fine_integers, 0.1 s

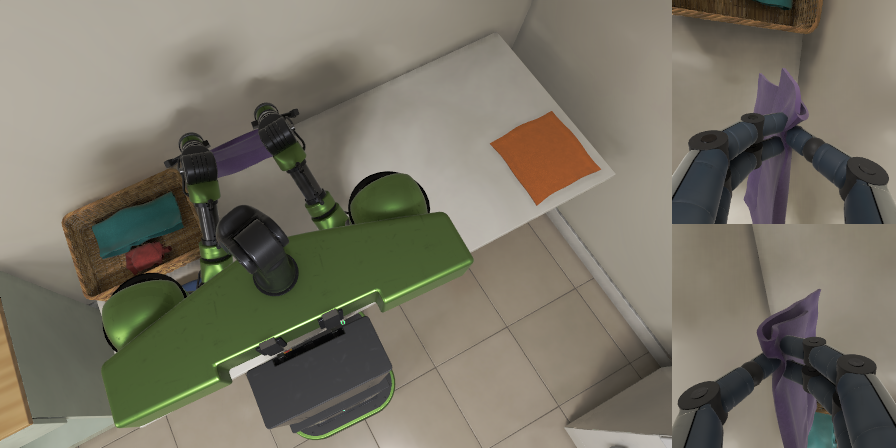R 612 -128 352, 37 -1 -93, -93 3 -37, 0, tips 0 -11 145, 12 5 146, -12 4 146. L 611 87 351, 37 1 -93, 93 3 37, 0, tips 0 9 144, 12 -5 144, -12 -6 145. Base. Camera -186 -22 1560, 34 -12 -93, -42 -91 -3
61170,-12765,35188,-19831,20464,-4010,0,0,-1134,14458,1151,547,14604,-1152,384,14622,61096,8682,35130,19846,20504,3899,0,0,944,14377,1151,-502,14419,-1152,-593,14535,0,0,0

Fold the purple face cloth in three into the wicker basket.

61170,-12853,35180,-19822,20463,-3999,0,0,1833,12670,1151,-1858,13199,-1152,-2002,13157,61099,8632,35134,19851,20508,3924,0,0,-1841,12659,1151,1375,13410,-1151,1689,13288,249,5733,-18
